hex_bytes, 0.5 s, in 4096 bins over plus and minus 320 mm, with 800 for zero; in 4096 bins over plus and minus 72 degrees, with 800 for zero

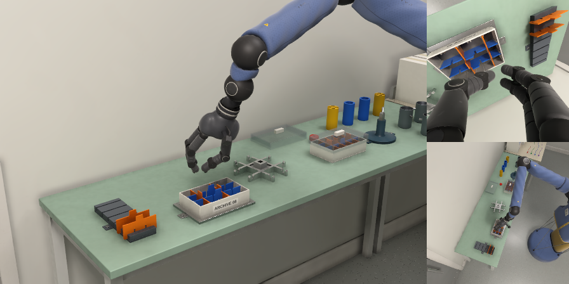R -38 653 1459, -39 91 16, -91 -34 -24, 10, tips 0 -17 177, 15 15 178, -15 16 178. Base. Camera 794, 0 37 93, 100 1 0

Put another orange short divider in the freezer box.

8DDA418B67389364C4EF8800800800800800800800800800800800800
